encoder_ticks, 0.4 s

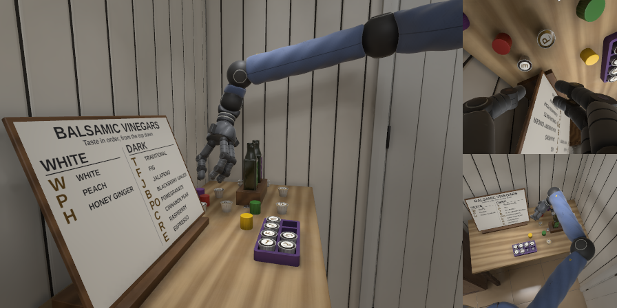R joints 99 24 -113 67 -57 42 -38, 946 -71 960, -14 50 -85, -99 -4 14, 49, tips 0 -37 177, 15 35 178, -15 35 178. Torso joints 695. Base. Camera 335 425 1145, 71 -69 -15, -70 -72 0
3178,2326,762,2809,1403,2522,1616,49,0,-37,177,15,35,178,-15,35,178,695,0,0,2048

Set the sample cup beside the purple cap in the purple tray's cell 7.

3156,2245,655,2587,1397,2654,1490,49,0,-37,177,15,35,178,-15,35,178,695,0,0,2048
